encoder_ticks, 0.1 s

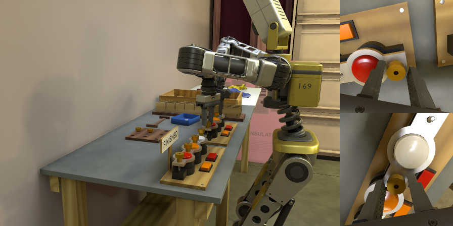R joints 113 35 -117 133 -85 68 144, 295 -109 89, 0 0 -100, -78 -63 0, 34. L joints 102 32 -105 130 -88 77 -109, 300 82 89, 1 0 -100, 43 90 0, 35. Torso joints 410. Base. Camera 65 1339 417, 30 -93 -22, -95 -31 0
3330,2444,722,3562,1084,2823,3684,34,3211,2411,849,3522,1048,2920,806,35,410,0,0,2048

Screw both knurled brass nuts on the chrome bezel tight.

3324,2446,728,3562,1081,2828,3577,34,3210,2410,850,3524,1047,2921,866,35,410,0,0,2048
